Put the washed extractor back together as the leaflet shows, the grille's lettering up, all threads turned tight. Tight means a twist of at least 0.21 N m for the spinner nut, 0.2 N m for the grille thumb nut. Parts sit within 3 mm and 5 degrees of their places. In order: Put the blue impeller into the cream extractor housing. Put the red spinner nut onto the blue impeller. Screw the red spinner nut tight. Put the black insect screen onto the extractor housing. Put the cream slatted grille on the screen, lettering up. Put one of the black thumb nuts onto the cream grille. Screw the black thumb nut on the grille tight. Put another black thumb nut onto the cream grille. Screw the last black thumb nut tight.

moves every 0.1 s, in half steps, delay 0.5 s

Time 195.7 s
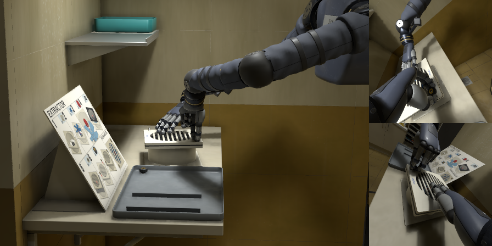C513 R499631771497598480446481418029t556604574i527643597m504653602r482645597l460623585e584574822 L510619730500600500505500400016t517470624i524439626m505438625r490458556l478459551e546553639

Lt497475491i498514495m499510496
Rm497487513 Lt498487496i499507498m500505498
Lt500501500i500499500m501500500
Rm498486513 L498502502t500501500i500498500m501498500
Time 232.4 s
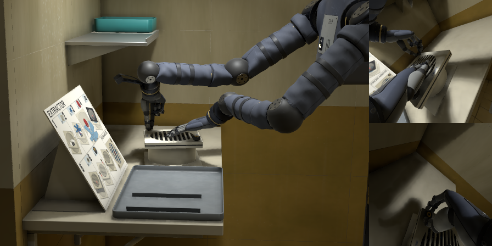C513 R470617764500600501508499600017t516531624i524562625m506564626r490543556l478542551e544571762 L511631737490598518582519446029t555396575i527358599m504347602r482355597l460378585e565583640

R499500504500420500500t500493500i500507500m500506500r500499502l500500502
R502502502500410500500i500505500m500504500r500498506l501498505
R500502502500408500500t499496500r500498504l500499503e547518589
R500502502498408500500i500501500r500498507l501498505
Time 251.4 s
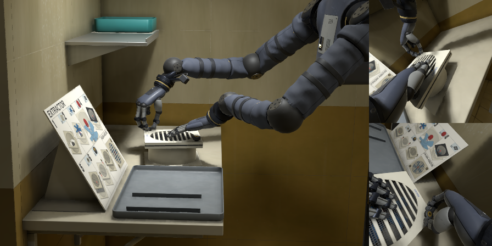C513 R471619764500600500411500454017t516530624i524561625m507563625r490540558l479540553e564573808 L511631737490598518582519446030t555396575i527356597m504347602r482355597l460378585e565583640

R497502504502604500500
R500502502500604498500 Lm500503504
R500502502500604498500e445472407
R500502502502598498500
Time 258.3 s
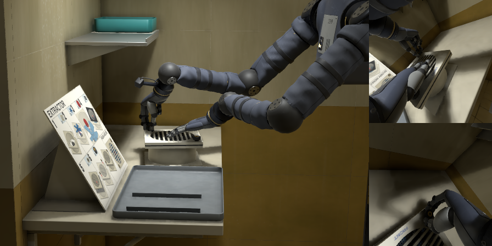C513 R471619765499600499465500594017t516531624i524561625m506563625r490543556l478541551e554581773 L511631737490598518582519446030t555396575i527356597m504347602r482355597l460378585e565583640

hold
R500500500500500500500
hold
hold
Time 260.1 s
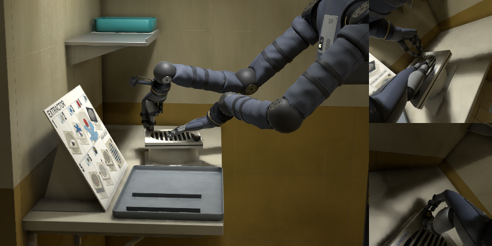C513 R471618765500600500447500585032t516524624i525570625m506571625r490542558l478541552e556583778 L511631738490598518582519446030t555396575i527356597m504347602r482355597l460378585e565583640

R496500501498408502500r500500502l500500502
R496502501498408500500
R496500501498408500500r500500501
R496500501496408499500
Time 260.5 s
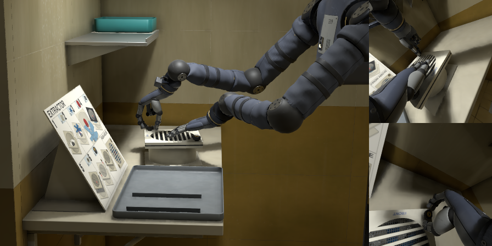C513 R471618764501600501405500532034t515523624i524572625m506571625r490540564l479539557e564582795 L511631738490598518582519446030t555396575i527356597m504347602r482355597l460378585e565583640

R495500503496408499500
R495500503498408500500 Lm500502503
R496500501498408500500
R494502499498410500500
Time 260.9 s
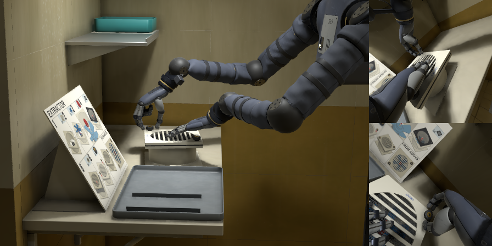C513 R471618764500600502406501465034t515523624i524572625m506571625r490540566l479539559e565576806 L511631738490598518582519446030t555396575i527356597m504347602r482355597l460378585e565583640

R496506499498422500500 Lm500501502
R496508499498440500500
R498506500500466500500 Lm499503503
hold
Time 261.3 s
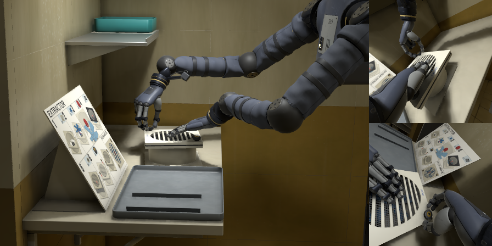C513 R471618765500600501449501414034t515523624i524572625m506571625r490540566l479539559e557569804 L511631738490598518582519446030t555396575i527356597m504346602r482355597l460378585e565583640

Lm499502502
R498502502500500500500
hold
Lm500501501
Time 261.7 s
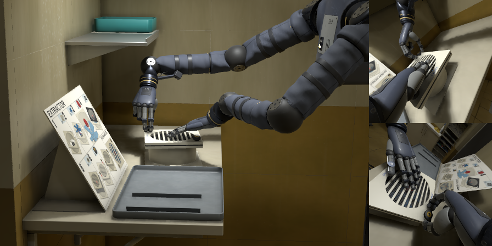C513 R471619764500600500491500400034t515523624i524572625m506571625r490540566l479539559e546562794 L511631737490598518582519446030t555396575i527356597m505346602r482355598l460378585e565583640

Rt500504500i500496500m500495500 Lm500501500
Ri500495500 Lm500501500r500510509
Rt500504500i500495500m500495500 Lm500501500
Rt500504500i500495500m500495500 Lm500501499
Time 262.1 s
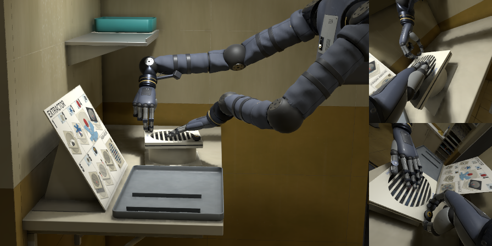C513 R471619765500600500492500400034t515523624i524572625m506571625r490540566l479539559e546562793 L511631738490598519582519446029t555396575i527356597m504347603r482356598l460378585e565583640

Rt500504500i500495500m500495500 Lm500500498
Rt500499500i500495500m500495500 Lm499499497
Ri500495500m500494500 Lm499498496
Rt500502499i500499499m500499499 Lm499498495r500510510
Rt500510498i499498499m500497498r500500499 Lm499497494
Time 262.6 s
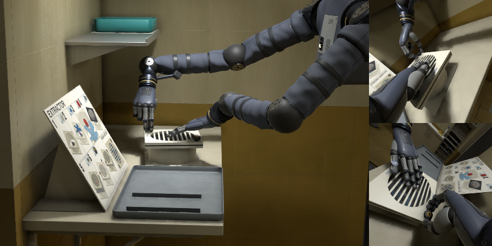C513 R471619765500600500492500400025t515526624i524567625m506566625r490540566l479539559e546562793 L511631738490598519582519446029t555396575i527356597m504347603r482356598l460378585e565583640

Rt501517496i499495498m500495497r500500497l500500497 Lm499497493
R498500502500504500500t501519495i499493498m499492497l501500497 Lm499498495r500511511
R498500500500526500500i499492497r500500497 Lm500501502
R498502500500552500500m499491496r500500497l501501498 Lm501506509r499512512
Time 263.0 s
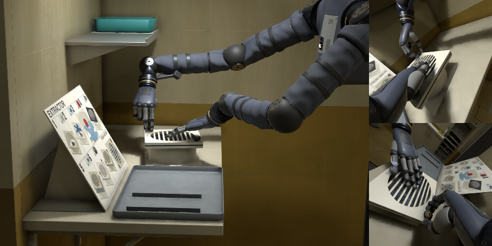C513 R471619764500600500492500400021t515525624i524562626m506561626r490540566l479539559e546562793 L511631737490598518582519446030t555396575i527356597m504346602r482355597l460378585e565583640

R498502500500574500500t502517495m500492497l501501498 Lm501503507
R498502500500590500500r500500497l500500498
R498502500498594500500m500493497r500500497l500500498 Lm500502502r499512512
R498502500498592502500 Lm500502502
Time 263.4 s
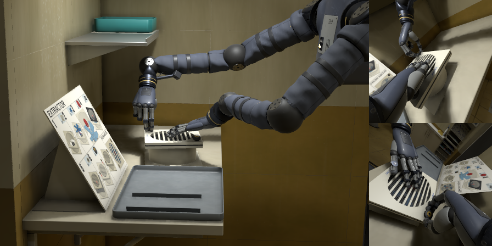C513 R471619765500600500489500401018t515529624i524562625m506562625r490540563l479539557e548564796 L511632737490598518582518446031t555396575i527356597m504343595r483354596l460378585e565583640

R498502498500592500500r500501498l500501498e536530505 Lm500502502
R498502498500594500500 Lr499512512
R498502498500596500500
R498502498500600500500t505517495r499501499l500501499 Lm500502502
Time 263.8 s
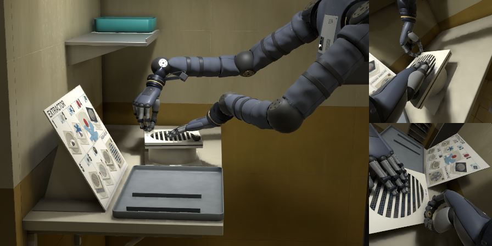C513 R471619765500600501437501423017t514529624i524561625m506561625r490540560l479540554e561571806 L512631737490598518582518446030t555396575i527356597m505345601r482355597l460378585e565583640

R496502499500604500500
R496502497500604500500 Lm499503503
R496502497500604498500i498492498r500501499
R496502497500606498500
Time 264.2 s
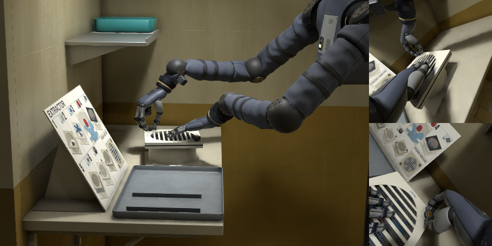C513 R471619765500600500402500480017t513529624i524561625m506561625r491541558l479541552e566578805 L511631738490598518582519446030t555396575i527356597m505346601r482355597l460378585e565583640

R496502497500592498500 Lr500512512
R498502498502566498500
R498502498503544496500
R498502498501536496500 Lm500503503r500512511
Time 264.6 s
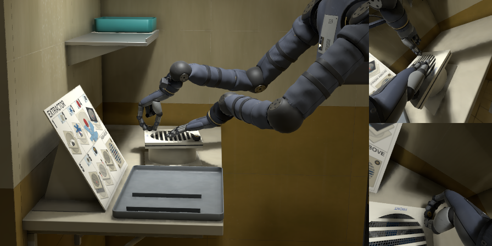C513 R471619765499600500415499552017t514530624i524561625m506561625r490542557l478542551e562584788 L511631738490598518582519446030t555396575i527356597m504346601r482355597l460378585e565583640

R498502498498534498500e475480471
R498502498500536498500 Lm500503504
R496502497500540498500 Lm500503504
R496502497498550498500t506517495r500501499
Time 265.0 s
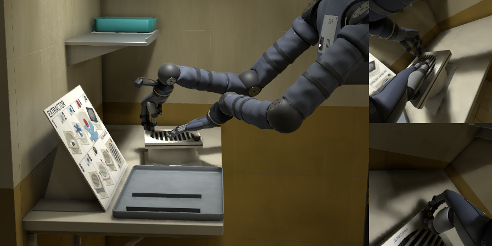C513 R471619765499600500458499591017t514529624i524562625m506561625r490542556l478542551e555582774 L511631738490598518582519446030t555396575i527356597m504346601r482355597l460378585e565583640

R498502498498548498500
R498502498501526496500
hold
hold
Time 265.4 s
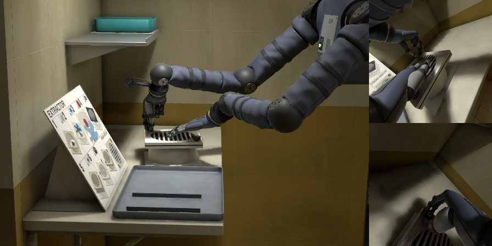C513 R471619765499600500482499598017t514530624i524562625m506561625r490542556l478542551e550578767 L511631738490598518582519446030t555396575i527356597m504347602r482355598l460378585e565583640

R496502497498496498500t505513496i499493498m500493497
R496500497498490498500t502505499i500497499m500497499
R498498498500476500500t500499500i500501500m500501500
R496494497500458500500t500498500i500502500m500502500 Lm499503503
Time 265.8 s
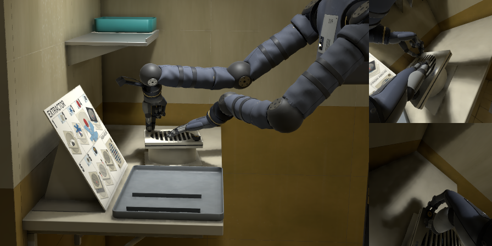C513 R471619765500600501508499600017t514530624i524562625m506562625r490543556l478542551e546573762 L511631737490598518582519446030t555396575i527356597m505347602r483355598l460378585e565583640

R496494499498436498500t500497500i499503500m500503500 Lr499511511
R498498500499418496500t500496500i500504500m500503500e542534576
R502502500500410498500t500495500i500507500m500507499r500499502l500499503
R502502500500408498500i500506500r500498506
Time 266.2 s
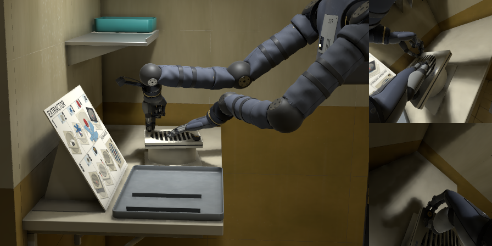C513 R471619765500600500503500600018t514529624i524562625m506562625r490543556l478542551e548576764 L511631738490598518582519446030t555396575i527356597m505347602r482355598l460378585e565583640

R500504500500406498500m501504500r500499505l501498506
R498504500498406500500t501499500r500499503e538494585
R500504500498408500500r500498504l500500503
R500502502498408500500l500500502
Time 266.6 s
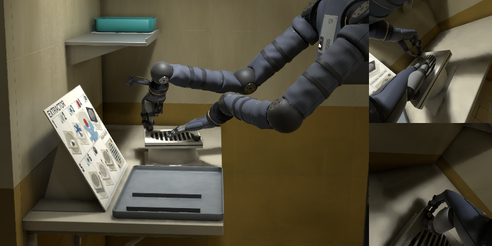C513 R470618765500600500454500589026t514525624i524566625m505566626r490543556l478542551e556583778 L511631737490598518582519446030t555396575i527356597m504346602r482355597l460378585e565583640

R500502502498408500500r500499503l500500502 Lr500511511
R498502502498408498500r500500502
R497502504498408498500
R495502503498408500500r500501501 Lm500503504
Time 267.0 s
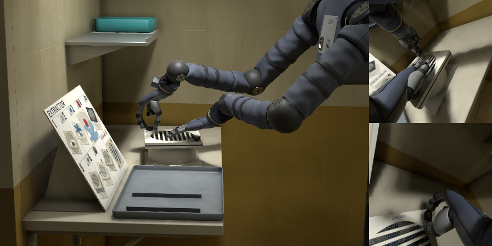C513 R470618764500600501408499540034t515522624i523571625m506571625r490541561l479539557e564582795 L511631738490598518582519446030t555396575i527356597m504347602r482355598l460378585e565583640

R495502503498408500500
R496502501498408500500 Lr500511510
R496502501498408500500 Lm500503503
R498504500498410498500 Lm500502502
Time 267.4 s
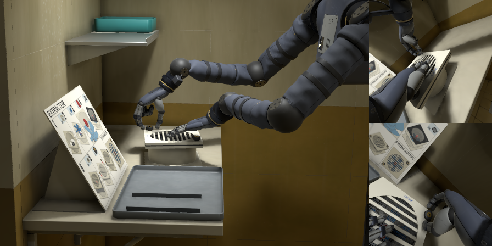C513 R471618764500600501404500473034t515522624i523571625m506571625r490539565l479540559e565575807 L511631738490598518582519446030t555396575i527356597m504347602r482355598l460378585e565583640

R498504500498422498500
R498506500498440500500 Lm500503503
R498506500500466500500 Lr500511511
hold
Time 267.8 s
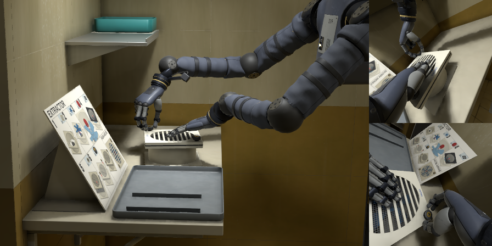C513 R471618765499600501442500418034t515522624i523571625m506571625r490540566l479540559e557569804 L511631738490598518582519446030t555396575i527356597m504346602r482355598l460378585e566583640

hold
Lm499503504r499511511
Rt500503500i500496500m500496500
Rt500504500i500495500m500495500
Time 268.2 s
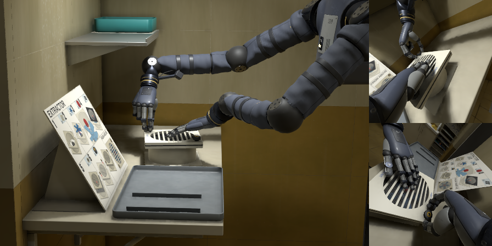C513 R471619764500600499490499401034t515522624i523571625m506571625r490540566l479540559e546562794 L511631737490598518582519446030t555396575i527356597m505346602r483355597l460378585e565583640

Ri500495500m500495500 Lm499503503
Rt500504500i500495500m500495500 Lm499502503
Ri500495500m500495500
Rt500503500i500495500m500495500 Lm499503503
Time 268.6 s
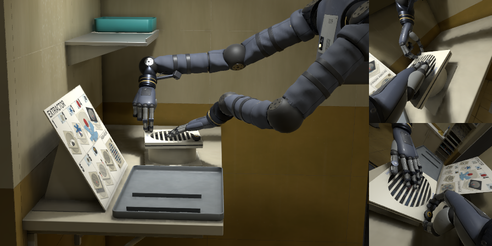C513 R471619764500600500492500400034t515522624i523571625m506571625r490540566l479540559e546562793 L511631738490598518582519446030t555396575i527356597m505346602r483355597l460378585e565583640

Rt500498500i500494500m500495500
Rt500503499i500498499m500498499
Rt501513497i499494498m499494497r500500498l500500498
Rt502523493i498491496m499491495r500500497
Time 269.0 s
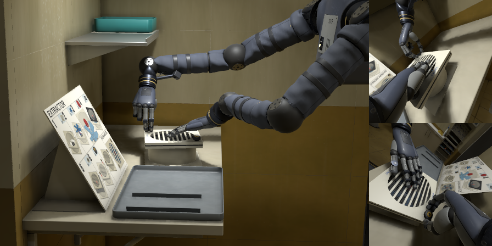C513 R471619764500600500492500400023t515527624i524565626m506565625r490540566l479540559e546562793 L511631738490598518582519446030t555396575i527356597m504346602r482355597l460378585e566583640

R498502502500504500500t502524492i498489496m499490495l501500497
R498502502500522500500t502523492i498488496m500489495r500500497 Lm500503504r500512511
R498502500500546500500r500500497l501501498
R498502502500568500500l500500498
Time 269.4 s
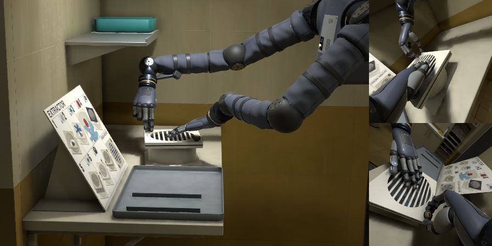C513 R471619764500600500492500400020t515527624i524562626m507562626r490540566l479540559e546562793 L511631737490598518582519446030t555396575i527356597m504346602r482355597l460378585e565583640

R498502502500582500500r500500497l500500498 Lm500502502
R498502502500588502500
R498502500500588502500t504522492r500501497l500501498
R498502500498576500500 Lm499503503
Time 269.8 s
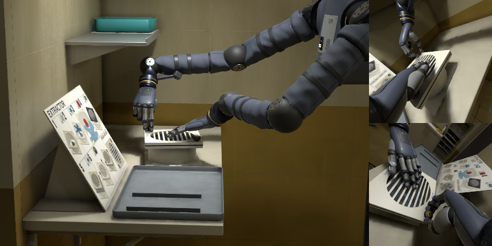C513 R471619765500600500481500402016t515530624i524561625m506561625r490540562l479540556e550566798 L511631738490598518582519446030t555396575i527356597m504346602r482355597l460378585e565583640

R498500502498562500500 Lm499504503
R498500502500538500500t507522492r499501498l500501498
hold
Lm499502503r499511511
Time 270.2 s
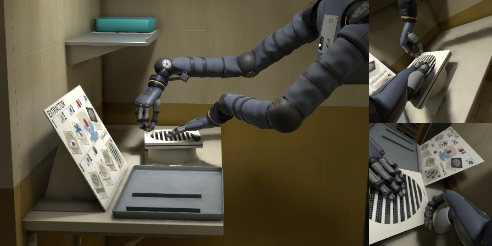C513 R471619765500600500429500430016t513530624i524561625m506561625r491540559l479540554e562572807 L511631737490598518582519446030t555396575i527356597m505346602r482355597l460378585e565583640

Rt509522493r500502499 Lm499502502
R498500500500504500500t509525491i497487495m499487494 Lm500502503
R498500500500520500500t509529488i497484494m499485493 Lm500504505
R498502500500540500500t509530488
